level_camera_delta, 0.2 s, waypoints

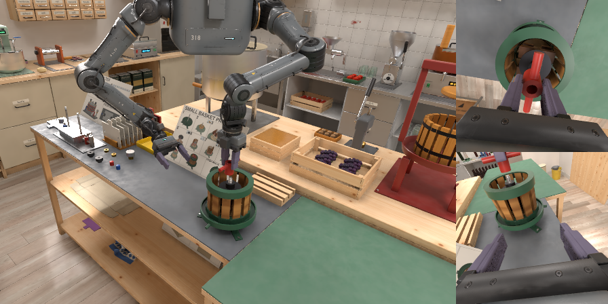R -174 643 1128, 63 38 -68, -73 0 -68, 94. L 37 562 988, 0 100 1, 77 1 -63, 34. Base. Camera 817, 3 46 89, 100 -5 0

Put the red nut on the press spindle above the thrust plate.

R500500500500500500500 L505500496499500500466 B500500500
